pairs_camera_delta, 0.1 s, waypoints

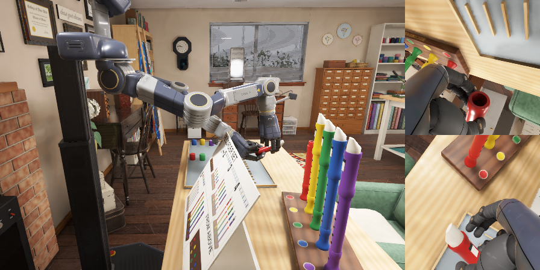R 287 37 1005, 15 65 75, 4 75 -66, 44, tips 15 17 124, 23 76 126, 6 76 126, -10 40 66, -21 39 60. L 246 65 1035, 97 5 22, -8 -84 54, 21, tips 15 -30 123, 24 -66 125, 7 -65 125, -10 -43 56, -22 -42 51. Base. Camera 496, -1 -96 -29

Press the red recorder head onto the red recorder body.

R: position x=+1 y=+9 z=+11 rotation rx=+0.3 ry=+0.0 rz=-0.1 grip=-16 thumb thumb_x=+0 thumb_y=+6 thumb_z=+0 index index_x=+0 index_y=-11 index_z=+0 middle middle_x=+0 middle_y=-9 middle_z=+0 ring ring_x=+0 ring_y=+0 ring_z=+0 little little_x=+0 little_y=+0 little_z=+0 | L: position x=+0 y=+0 z=+1 rotation rx=-0.3 ry=-0.2 rz=+0.2 grip=-14 thumb thumb_x=+2 thumb_y=-19 thumb_z=-7 index index_x=-1 index_y=+6 index_z=-2 middle middle_x=-1 middle_y=+12 middle_z=-5 ring ring_x=+0 ring_y=+1 ring_z=+0 little little_x=+0 little_y=+0 little_z=+0 | base forward=+0 left=+0 turn_left=-0.1
